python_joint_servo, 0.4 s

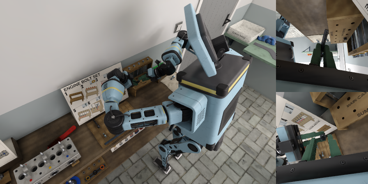R joints 114 1 -94 116 47 -81 149, 399 143 228, 63 38 -68, -23 -75 -63, 30. L joints 90 58 -74 105 125 -71 99, 425 174 189, -20 -72 -67, 89 -42 19, 9. Torso joints 474. Base. Camera -86 753 1002, 42 -50 -76, -71 -70 7
right.servo_j([1.998, 0.010, -1.645, 2.021, 0.819, -1.409, 2.603])
right.gripper.move(0.030)
left.servo_j([1.570, 1.021, -1.286, 1.837, 2.179, -1.237, 1.727])
left.gripper.move(0.009)
torso.move(0.474)
base.move(0.000, 0.000, 0.000)

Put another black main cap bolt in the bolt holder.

right.servo_j([1.966, -0.009, -1.671, 1.977, 0.784, -1.384, 2.594])
left.gripper.move(0.000)
